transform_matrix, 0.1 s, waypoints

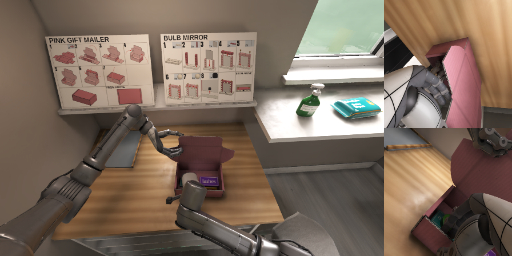R 481 39 822, 0 0 -100, 99 14 0, 23, tips 15 31 135, 25 71 136, 7 71 136, -11 71 132. L 622 76 995, 14 -98 -14, 60 -3 80, 50, tips 13 -18 134, 25 -84 135, 7 -84 135, -11 -85 131. Base. Head 2 45. Camera 137 4 1573, 71 3 -71, 4 -100 0
right matrix: -0.142 0.990 0.002 0.481 0.990 0.142 -0.002 0.039 -0.002 0.001 -1.000 0.822; gripper: 0.023; thumb: 0.015 0.031 0.135; index: 0.025 0.071 0.136; middle: 0.007 0.071 0.136; ring: -0.011 0.071 0.132
left matrix: 0.787 0.601 0.139 0.622 0.193 -0.026 -0.981 0.076 -0.586 0.799 -0.136 0.995; gripper: 0.050; thumb: 0.013 -0.018 0.134; index: 0.025 -0.084 0.135; middle: 0.007 -0.084 0.135; ring: -0.011 -0.085 0.131
base: 0.000 0.000 0.000
head: 0.040 0.780

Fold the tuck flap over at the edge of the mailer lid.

right matrix: -0.152 0.988 -0.003 0.481 0.988 0.152 -0.002 0.039 -0.001 -0.003 -1.000 0.822; gripper: 0.018; thumb: 0.016 0.036 0.135; index: 0.025 0.067 0.136; middle: 0.007 0.067 0.136; ring: -0.011 0.067 0.132
left matrix: 0.787 0.601 0.139 0.622 0.193 -0.026 -0.981 0.077 -0.586 0.799 -0.136 0.995; thumb: 0.014 -0.018 0.135; index: 0.024 -0.083 0.136; middle: 0.006 -0.084 0.135
base: 0.000 0.000 0.001
head: 0.043 0.780
